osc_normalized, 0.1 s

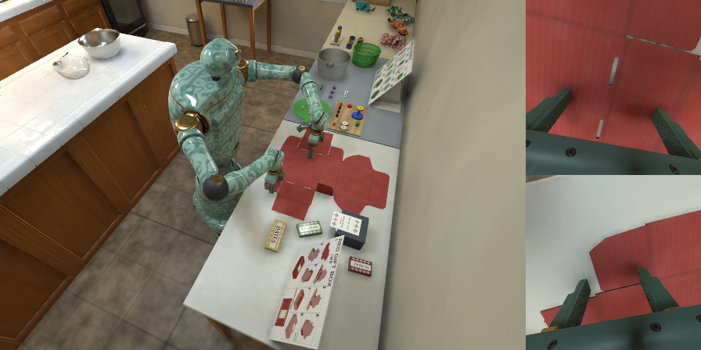R 435 -177 26, 1 8 -100, 0 100 8, 65. L 542 131 15, 1 0 -100, 0 100 0, 109. Base. Camera 666 -878 1030, -24 58 -78, 93 37 -1

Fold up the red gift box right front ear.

[-0.003, 0.032, -0.010, 0.000, 0.000, 0.000, -0.18, 0.000, 0.000, 0.000, 0.000, 0.000, 0.000, -1.00, 0.000, 0.000, 0.000]
